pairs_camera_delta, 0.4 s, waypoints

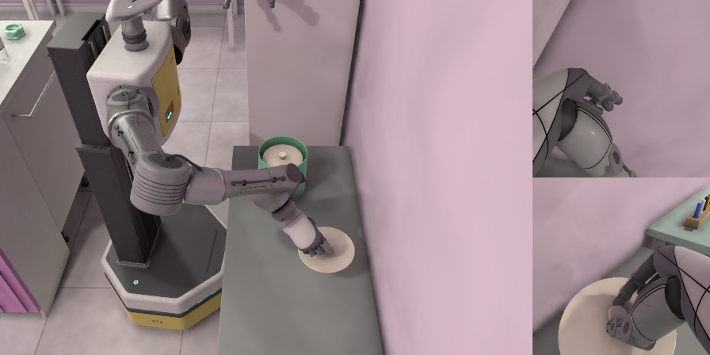R 157 179 1274, 53 43 74, 36 67 -65, 7, tips 16 35 134, 20 67 136, 7 49 67, -11 47 60. L -46 -471 1271, 20 86 -47, -98 17 -11, 104, tips 9 10 133, 25 -112 135, 6 -113 135, -11 -113 131. Camera 1134, 0 -70 -72

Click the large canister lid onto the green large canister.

R: position x=-17 y=-94 z=-23 rotation rx=+0.0 ry=-1.1 rz=-1.2 grip=-7 thumb thumb_x=+3 thumb_y=+28 thumb_z=-11 index index_x=+2 index_y=-28 index_z=-12 middle middle_x=+0 middle_y=-1 middle_z=+1 ring ring_x=+0 ring_y=+0 ring_z=+0 | L: position x=+0 y=+0 z=+0 rotation rx=-0.1 ry=+0.0 rz=+0.0
